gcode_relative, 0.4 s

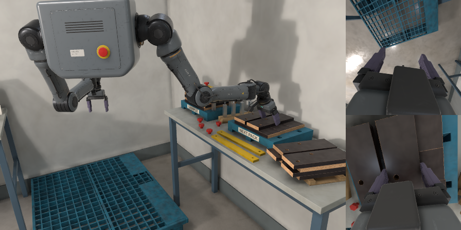R 354 -786 948, 21 -36 -91, -86 -50 0, 88. L 525 214 977, 0 0 -100, 0 -100 0, 94. Base. Camera -1071 -361 1501, 94 7 -34, 6 -100 -5

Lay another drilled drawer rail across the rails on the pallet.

T1 G91 G1 X0.0 Y0.0 Z0.0 A0.0 B0.0 C0.0 S94.0
